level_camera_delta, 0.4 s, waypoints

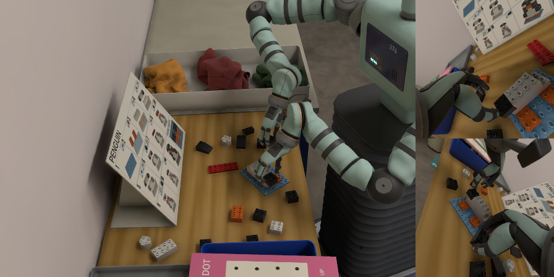R 131 1015 1168, 1 100 0, -67 1 -74, 26, tips 13 18 104, 20 57 105, 5 57 105. L 110 1005 1006, 0 100 0, 83 0 56, 42, tips 12 -11 104, 20 -66 105, 5 -66 105. Base. Camera 1083, -4 65 76, 100 7 0

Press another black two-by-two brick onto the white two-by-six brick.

R440490439500524501485t502524492i499488496m500487495 L463491427500500500502t500500500i500498500m500499500 B500500500
